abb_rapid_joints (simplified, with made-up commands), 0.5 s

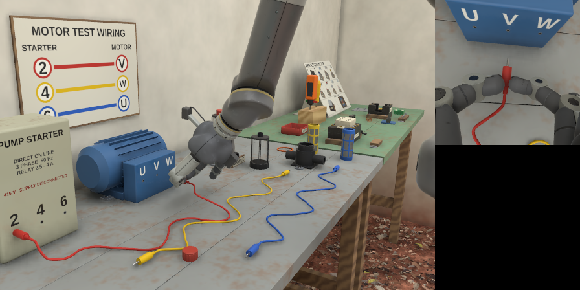R joints -46 44 -34 122 -14 -25 136, 664 139 55, 65 5 -76, 14 -99 6, 5, tips 0 -16 159, 30 102 173, 0 12 161, -30 102 173. Torso joints 772. Base. Camera 21 794 372, 62 -75 -25, -77 -64 1
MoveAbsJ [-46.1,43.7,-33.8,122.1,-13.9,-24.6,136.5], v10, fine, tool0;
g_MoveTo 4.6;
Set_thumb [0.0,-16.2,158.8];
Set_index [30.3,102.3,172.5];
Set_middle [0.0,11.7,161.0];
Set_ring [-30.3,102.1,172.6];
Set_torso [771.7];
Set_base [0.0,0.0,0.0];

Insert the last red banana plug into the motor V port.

MoveAbsJ [-45.6,44.2,-33.3,121.3,-14.1,-24.5,136.8], v10, fine, tool0;
g_MoveTo 0.0;
Set_thumb [0.0,-2.7,150.3];
Set_index [30.3,94.5,176.3];
Set_middle [0.0,-8.3,148.0];
Set_ring [-30.3,94.4,176.4];
